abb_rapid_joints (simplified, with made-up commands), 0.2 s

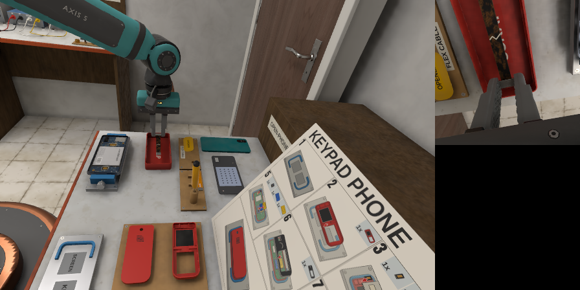R joints -35 -1 118 0 63 -67, 508 307 43, 0 -1 -100, -98 -21 0, 17. Camera 628 -303 450, 8 82 -57, 99 1 15
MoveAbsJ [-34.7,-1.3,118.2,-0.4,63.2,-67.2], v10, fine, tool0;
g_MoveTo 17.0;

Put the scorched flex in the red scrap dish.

MoveAbsJ [-34.6,-0.5,119.9,-0.4,60.7,-67.2], v100, fine, tool0;
g_MoveTo 10.4;
